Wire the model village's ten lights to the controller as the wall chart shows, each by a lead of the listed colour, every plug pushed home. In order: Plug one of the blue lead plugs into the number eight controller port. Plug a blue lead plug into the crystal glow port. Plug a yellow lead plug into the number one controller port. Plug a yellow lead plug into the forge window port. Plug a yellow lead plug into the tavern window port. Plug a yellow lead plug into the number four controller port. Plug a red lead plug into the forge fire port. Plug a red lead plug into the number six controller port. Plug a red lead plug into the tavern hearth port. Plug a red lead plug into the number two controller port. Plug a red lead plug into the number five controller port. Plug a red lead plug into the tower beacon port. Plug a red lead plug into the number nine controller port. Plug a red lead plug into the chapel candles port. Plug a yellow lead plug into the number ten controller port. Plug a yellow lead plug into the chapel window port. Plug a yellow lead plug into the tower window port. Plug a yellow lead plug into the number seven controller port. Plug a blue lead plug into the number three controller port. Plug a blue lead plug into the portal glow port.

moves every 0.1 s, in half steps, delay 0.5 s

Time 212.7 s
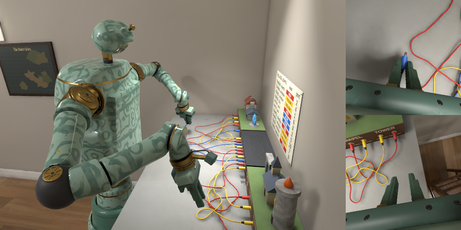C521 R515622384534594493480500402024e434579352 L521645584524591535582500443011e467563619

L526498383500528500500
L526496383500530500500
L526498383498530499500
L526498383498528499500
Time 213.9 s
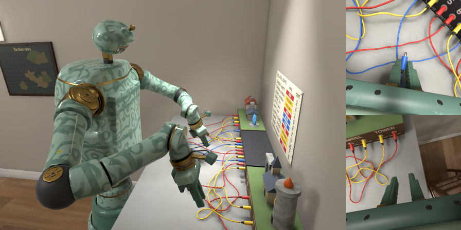C521 R515622384534594493480500402024e434579352 L538644507540591514532500405011e506595574

L526496383496528499500
L526498383497528497500
L527500385499528498500
L534512406498524499500
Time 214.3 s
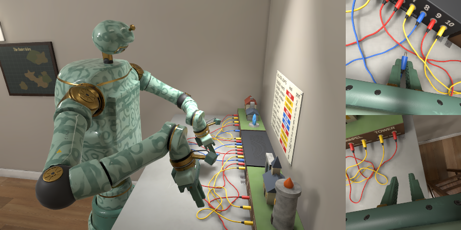C521 R515622384534594493480500402024e434579352 L544644481542591505511501401011e511598553

L540528428496518499500
L542538460
L535536485
L521522499
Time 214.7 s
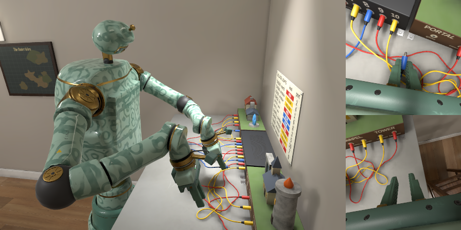C521 R515622384534594493480500402024e434579352 L549643456542591497491501400011e511596531

hold
L503502505
hold
L502500501
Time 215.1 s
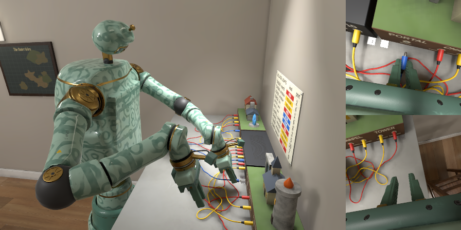C521 R515622384534594493480500402024e434579352 L557650442541591492480500402011e508592514

L506500500
L510500501
L512500501
L511500499
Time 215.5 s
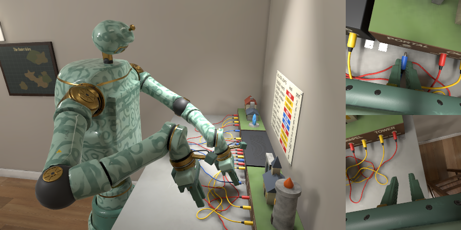C521 R515622384534594493480500402024e434579352 L559651442541591491480500402011e507592513

L509500498
L509498498
L509498498
L509498498
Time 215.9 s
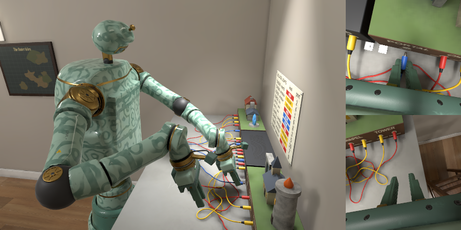C521 R515622384534594493480500402024e434579352 L560652442541591491480500402011e507592512

L513500497501500498500
L518500497
L521500498
L524500496
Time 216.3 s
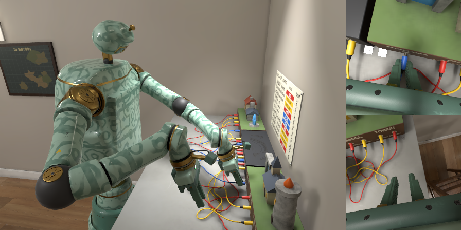C521 R515622384534594493480500402024e434579352 L562652442541591491480500402011e506591510

L518500497
hold
L511500499
L504500501
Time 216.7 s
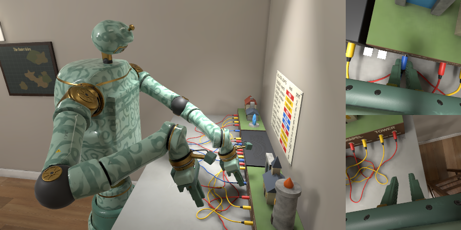C521 R514622384534594493480500402024e434579352 L564652442541591492480500402011e505589508

L502500501
L500500500
hold
hold
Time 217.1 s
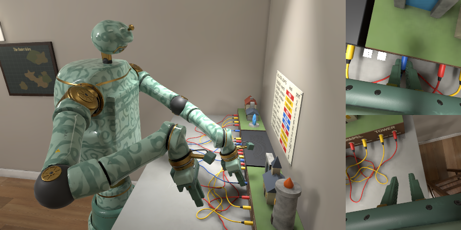C521 R514622385534594493480500402024e434579352 L564652441540592493481500402011e505588505

L500500500500500500510
hold
hold
L500498500
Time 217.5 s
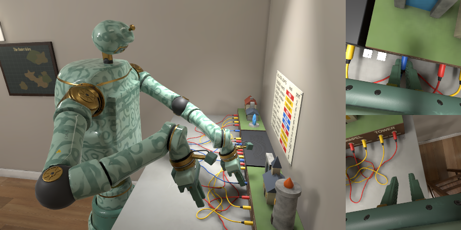C521 R515622384534594493480500402024e434579352 L564652442541591492480500402011e506589508

R499498502500500500540 L498492501
R500498500500500500540 L490466506e518492526
R500500500500500500540 L480440519500500500509e531490552
R498500501500500500517 L474438557499500502500
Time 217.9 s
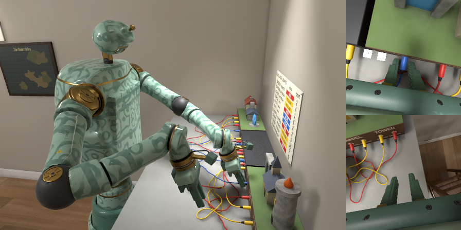C521 R515622384534594493480500402024e434579352 L565652442541591492480500402021e505589507

L472448594501500504517
R499498502 L473458615
L474466619503500505524
L474470619502500507500
